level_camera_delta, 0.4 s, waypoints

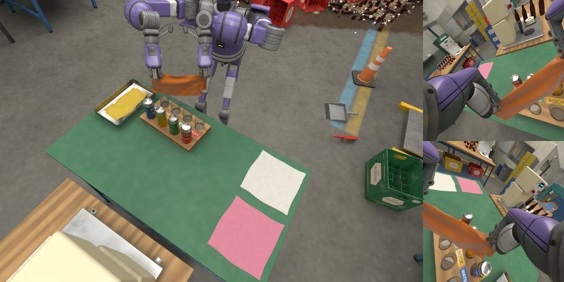R -190 716 781, 0 100 0, 9 0 -100, 0, tips 12 42 123, 24 49 125, 5 63 125, -12 48 122. L 2 718 798, 1 100 -2, -9 2 100, 0, tips 16 -31 123, 21 -44 123, 3 -45 124, -12 -47 122. Base. Camera 1035, 5 85 53, 100 -6 0

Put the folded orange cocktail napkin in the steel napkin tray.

R500500500t505516494i495487494m500495498r500502500 L500500500t501482494i498509496m501504498r500500500 B485430527
